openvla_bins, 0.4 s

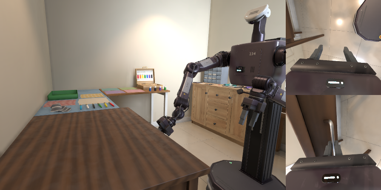R 64 252 948, -75 63 -22, 53 76 37, 10. L 514 140 789, -27 95 13, 89 19 41, 70. Base. Camera 451, 0 -99 -17

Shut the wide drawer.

122 128 126 128 128 128 0 128 128 128 128 128 128 163 128 128 128
